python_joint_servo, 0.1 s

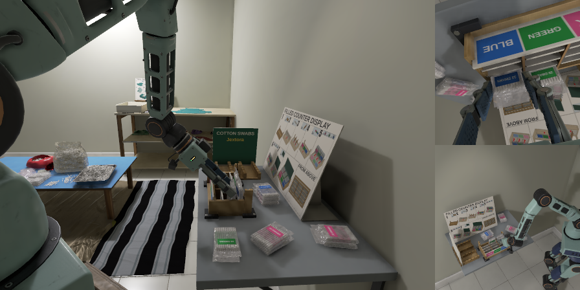R joints -14 50 17 110 -89 55 150, 562 69 84, 47 -53 -71, 75 67 0, 56. Torso joints 405. Base. Camera 43 -283 400, 76 58 -28, 61 -79 3
arm.servo_j([-0.245, 0.873, 0.304, 1.914, -1.559, 0.965, 2.617])
arm.gripper.move(0.056)
torso.move(0.405)
base.move(0.000, 0.000, 0.000)

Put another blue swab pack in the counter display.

arm.servo_j([-0.242, 0.875, 0.308, 1.903, -1.540, 0.969, 2.598])
arm.gripper.move(0.071)
